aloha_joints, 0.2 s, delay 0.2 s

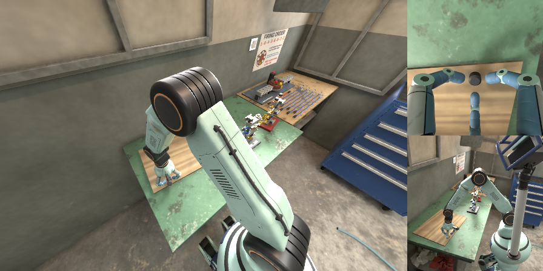R joints -14 30 113 -5 28 -32, 413 109 29, -1 0 -100, 64 77 -1, 40, tips 0 -28 133, 24 14 132, -24 13 133. Torso joints 241. Base. Head -37 47. Camera 38 161 709, 55 -42 -73, -61 -80 0
[-0.241, 0.530, 1.970, -0.081, 0.491, -0.563, 0.28, 0.000, -0.028, 0.133, 0.024, 0.014, 0.132, -0.024, 0.013, 0.133, 0.241, 0.000, 0.000, 0.000, -0.652, 0.815]

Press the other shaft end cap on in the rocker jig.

[-0.235, 0.565, 1.967, -0.067, 0.456, -0.579, 0.28, 0.000, -0.029, 0.132, 0.025, 0.015, 0.132, -0.025, 0.014, 0.132, 0.241, 0.000, 0.000, 0.000, -0.651, 0.815]
